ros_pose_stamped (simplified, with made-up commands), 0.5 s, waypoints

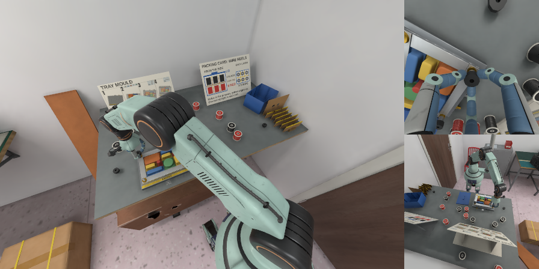R 517 334 890, -1 0 -100, 100 -3 -1, 24, tips 0 -20 146, 18 10 146, -18 10 145. Base. Head -25 52. Camera 41 178 1521, 56 -26 -79, -42 -91 0
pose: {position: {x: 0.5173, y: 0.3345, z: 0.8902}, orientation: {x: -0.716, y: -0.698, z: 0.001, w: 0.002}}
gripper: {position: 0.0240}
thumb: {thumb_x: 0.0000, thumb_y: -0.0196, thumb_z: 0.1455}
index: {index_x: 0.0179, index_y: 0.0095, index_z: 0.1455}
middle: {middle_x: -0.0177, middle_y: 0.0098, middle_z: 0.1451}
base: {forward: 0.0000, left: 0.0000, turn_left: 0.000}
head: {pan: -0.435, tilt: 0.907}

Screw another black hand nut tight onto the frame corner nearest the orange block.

pose: {position: {x: 0.5173, y: 0.3343, z: 0.8911}, orientation: {x: -0.981, y: -0.194, z: 0.001, w: 0.002}}
gripper: {position: 0.0093}
thumb: {thumb_x: 0.0000, thumb_y: -0.0092, thumb_z: 0.1407}
index: {index_x: 0.0077, index_y: 0.0031, index_z: 0.1407}
middle: {middle_x: -0.0066, middle_y: -0.0008, middle_z: 0.1382}
base: {forward: 0.0000, left: 0.0002, turn_left: 0.000}
head: {pan: -0.436, tilt: 0.905}
